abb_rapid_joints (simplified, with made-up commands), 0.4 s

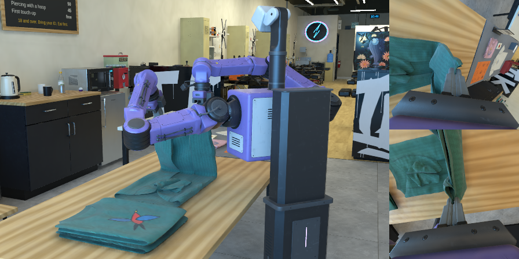R joints 123 -16 90 79 90 105 15, 296 198 1065, 0 0 -100, 72 -69 0, 4. L joints 152 105 54 127 -45 -100 -74, 424 339 1061, 42 -41 -81, 59 -56 59, 4. Torso joints 711. Base. Camera -1319 876 1346, 91 -36 -18, -37 -93 0
T_ROB_R: MoveAbsJ [123.2,-16.0,89.9,79.1,89.9,105.4,14.7], v10, fine, tool0;
T_ROB_R: g_MoveTo 4.3;
T_ROB_L: MoveAbsJ [151.5,105.2,54.4,126.6,-45.4,-100.1,-73.6], v10, fine, tool0;
T_ROB_L: g_MoveTo 4.0;
Set_torso [710.6];
Set_base [0.0,0.0,0.0];

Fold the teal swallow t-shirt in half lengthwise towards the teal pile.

T_ROB_R: MoveAbsJ [122.9,-14.2,89.7,80.7,89.8,105.2,16.0], v20, fine, tool0;
T_ROB_R: g_MoveTo 4.0;
T_ROB_L: MoveAbsJ [151.8,102.2,52.2,125.8,-46.1,-96.3,-75.7], v30, fine, tool0;
T_ROB_L: g_MoveTo 3.9;
Set_base [0.0,0.0,1.5];
